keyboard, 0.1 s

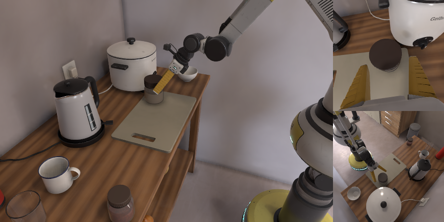R -29 549 988, -55 82 15, 27 0 96, 111. Camera 644, 0 57 82, 100 -1 0

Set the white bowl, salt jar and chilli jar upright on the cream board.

> d16 r11 w5 i1 l1 x6
